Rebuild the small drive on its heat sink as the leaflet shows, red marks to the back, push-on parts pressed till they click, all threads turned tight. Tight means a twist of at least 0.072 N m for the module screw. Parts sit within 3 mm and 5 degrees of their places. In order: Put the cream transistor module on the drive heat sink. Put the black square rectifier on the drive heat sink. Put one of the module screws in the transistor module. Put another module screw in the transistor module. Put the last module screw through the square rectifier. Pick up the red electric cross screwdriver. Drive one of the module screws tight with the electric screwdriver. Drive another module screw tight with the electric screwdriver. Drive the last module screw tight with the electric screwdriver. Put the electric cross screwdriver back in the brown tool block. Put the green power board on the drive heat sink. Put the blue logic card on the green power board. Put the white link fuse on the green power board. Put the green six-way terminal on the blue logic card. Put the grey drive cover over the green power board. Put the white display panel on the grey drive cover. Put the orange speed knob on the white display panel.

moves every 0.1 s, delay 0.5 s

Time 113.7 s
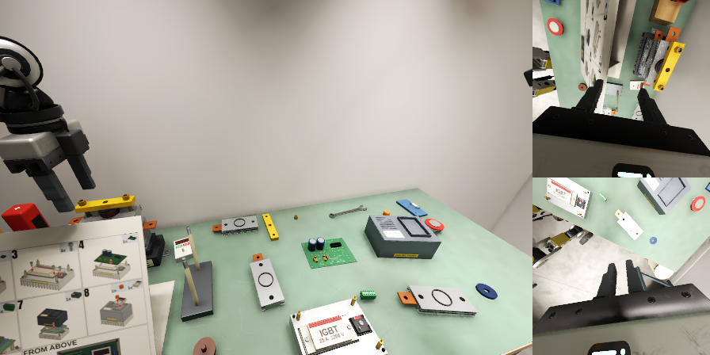C530 R602541309500600500560500580018e620511242 L413557329500600500480500598062e378529271

B460503426
R500500499 B460503426
L499500500 B462503430
B465502437
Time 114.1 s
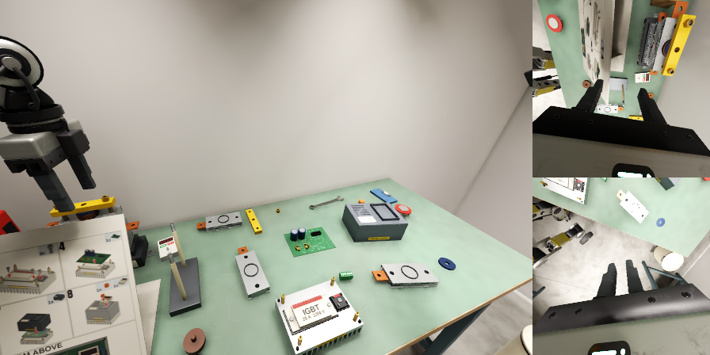C530 R603541309500600500560500580018e620511238 L413557329500600500480500598062e379529272

B471501446
R499500501 B477501458
R499500502 B485501472
L499501500 B493500487
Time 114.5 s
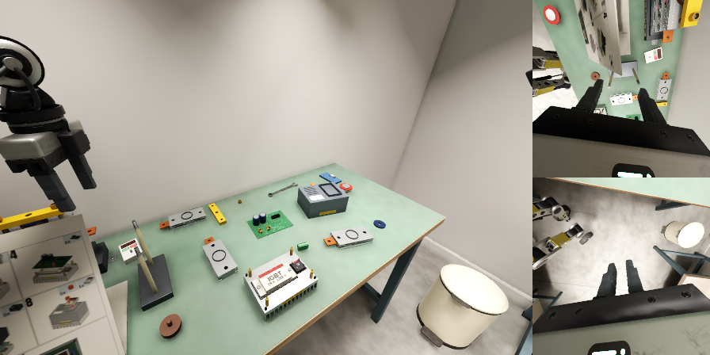C530 R603541309499600500560500580018e620512244 L413557329500600500480500598062e378529272

R499500503 L498501500 B503500493
R500501502 B512500489
B522500478
L501500502 B532499467
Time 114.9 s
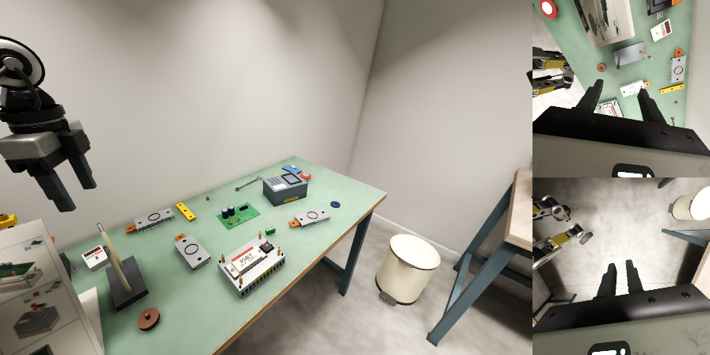C530 R603541309499600500560500580018e620511242 L413557329500600500480500598062e378529272

L502500502 B541498458
R501501501 B548497449
R501501500 B554497442
L501500500 B560497436
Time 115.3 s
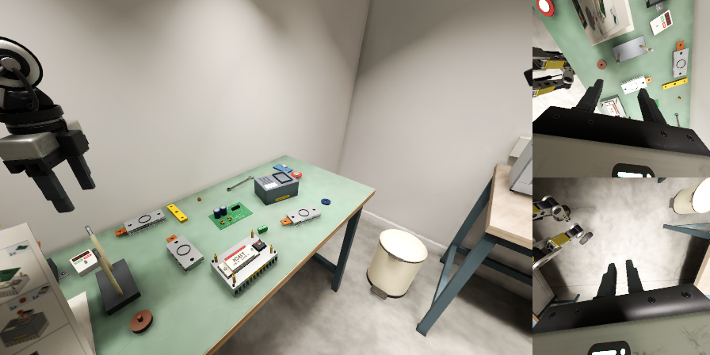C530 R602541309500600500560500580018e621511244 L413557329500600500480500598062e379529274

B565496432
L501500501 B568495428
B570495427
B570495427
